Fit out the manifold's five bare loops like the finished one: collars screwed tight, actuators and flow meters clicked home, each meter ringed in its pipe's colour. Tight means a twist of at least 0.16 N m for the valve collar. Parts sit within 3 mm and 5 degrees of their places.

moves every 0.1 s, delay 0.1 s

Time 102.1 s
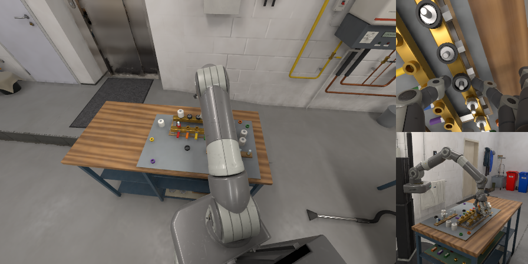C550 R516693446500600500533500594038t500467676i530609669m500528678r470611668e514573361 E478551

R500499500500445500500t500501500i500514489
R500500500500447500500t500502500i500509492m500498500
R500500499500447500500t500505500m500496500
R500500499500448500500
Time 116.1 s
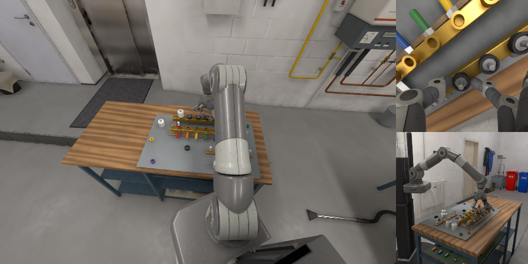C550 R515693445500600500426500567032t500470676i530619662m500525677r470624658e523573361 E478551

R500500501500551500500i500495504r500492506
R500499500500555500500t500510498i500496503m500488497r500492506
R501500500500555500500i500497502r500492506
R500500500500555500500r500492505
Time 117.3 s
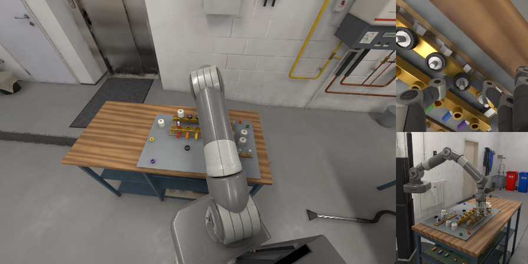C550 R516694445500600500574500568035t500469675i530606671m500528677r470610668e509574360 E478551

R500499500500443500500i500504497m500502500r500503498
R500499500500443499500t500501500i500515489m500501501r500514488
R500500500500445499500t500502500i500517486m500498500r500513490
R500500500499447500500t500500501i500515487m500501501r500510492
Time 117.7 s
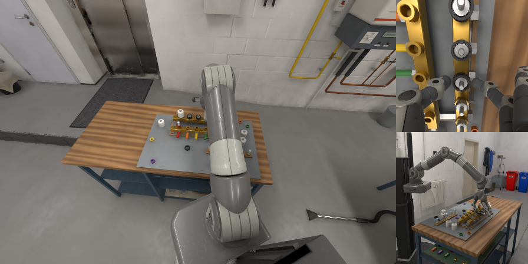C550 R515693445500600501495499600039t500468676i530613667m500530677r470618662e517572361 E478551

R500500500499447500500t500504500m500496500
R500500500500447500500t500505500
R500500500500470500500t500502500m500499500
R500500501500511500500t500503499i500505496m500497499r500499501
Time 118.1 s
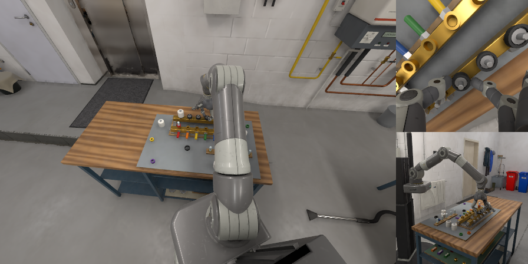C550 R515694445500600500426500568033t500470676i530619662m500526678r470625657e523573361 E478551

R500500501500528500500t500506498i500502499m500492498r500496504
R499500500500517500500t500509497i500497503m500487496r500492507
Rt500509497i500492506r500491507
Rt500511497i500491507m500488496r500492507
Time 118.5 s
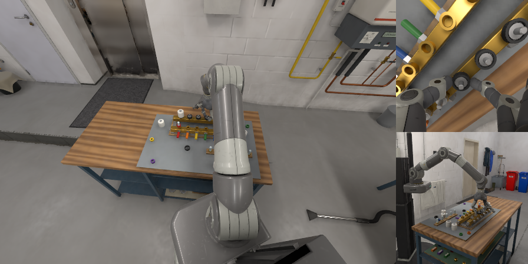C550 R516694445500600500445500584030t500471675i530619662m500524677r470619662e521573361 E478551

Ri500494505r500492506
Ri500498502r500492505
R499499500500501500500t500512497m500484495r500493504
R499499500500504500500t500520493i500501499m500472489r500497502
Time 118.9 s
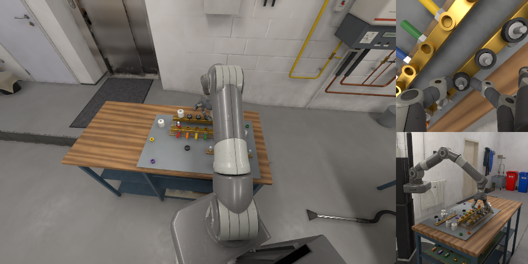C550 R516694445500600500445500584029t500472675i530610669m500524677r470608670e521573361 E478551

R499499500500508500500t500526490i500500499m500464484r500494503
R499499500500515500500i500501500m500464483
R499499500500520500500t500527489r500495503
R499499500500522500500i500502499r500494503
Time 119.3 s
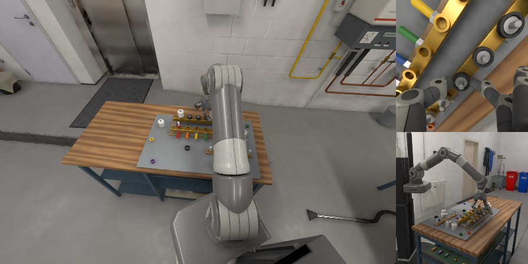C550 R516694445500600500460500592027t500472675i530607671m500523677r470602673e519573361 E478551

R499499500500521500500i500498501
R499499500500513500500
hold
Ri500497501m500464483r500498501
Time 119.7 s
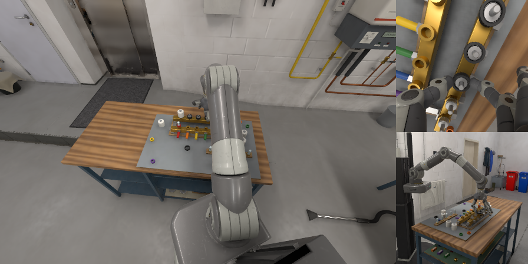C550 R516694445500600500481500598028t500472675i530605672m500523677r470597676e518573361 E478551

hold
Rt500520493i500498501m500472489
Rt500507498i500501500m500490497r500501500
Rt500499500i500502499m500501500
R500500500500502500500t500498500m500502500
Rt500497500m500503500
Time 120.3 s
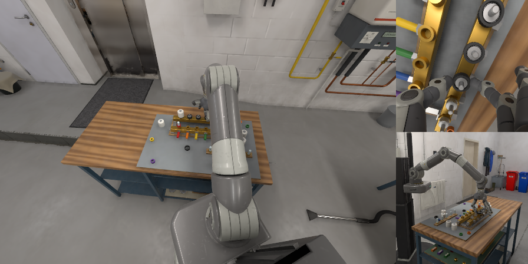C550 R515694445500600500481500598032t500470676i530604672m500525677r470597676e518573361 E478551

Rt500497500m500503500
R500500500500501500500t500495500i500510494m500505500r500513492
Rt500497500i500515490m500505500r500515491
R500498500t500497500i500513491m500505501r500516490
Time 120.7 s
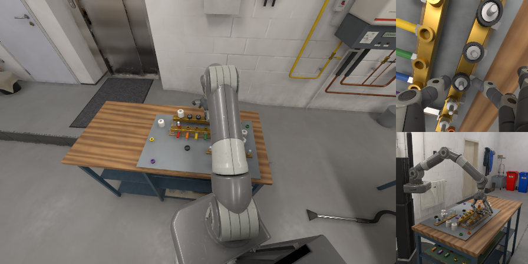C550 R515694445500600500483500598041t500466676i530614666m500530677r470606671e517573361 E478551

R499489497500498500500t500497500i500507494m500505501r500516489
R495479492500494500500i500505496r500513490
R484477475500483500500i500505496m500502500
R473480458500471500500
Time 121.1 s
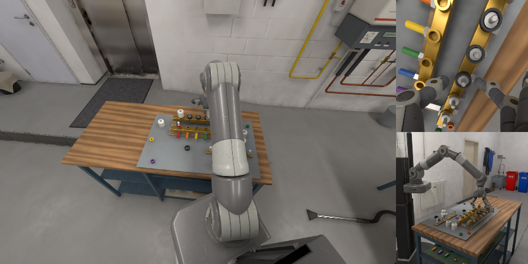C550 R512687440500600500470500595048t500463676i530620661m500535678r470623659e517565356 E478551

R468486449499465499500i500504496r500502498
R467491446499464499500i500503497
R466496446499463499500
R466499446498463499500
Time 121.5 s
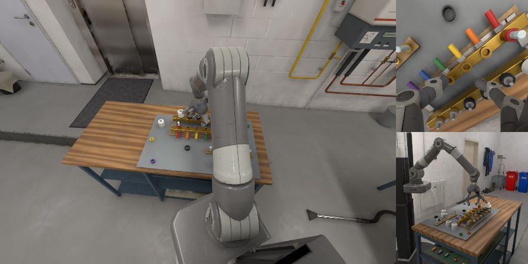C550 R498682417501600501424500565049t500463676i530624657m500535678r470624657e516550342 E478551

R466505447498463500500
R468513450499465500500
R475529460499473499500e495502502
R482542473499481499500e492514516
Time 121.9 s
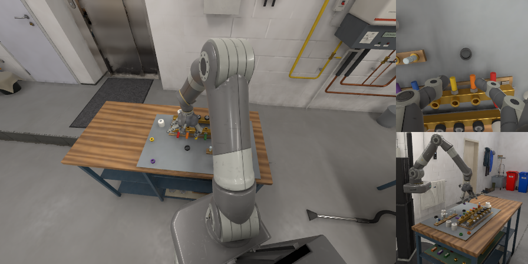C550 R484689397502600501402502520049t500463676i530625657m500535678r470625657e513546338 E478551

R491542487499490500500e491518519
R497530496
R500515498
hold
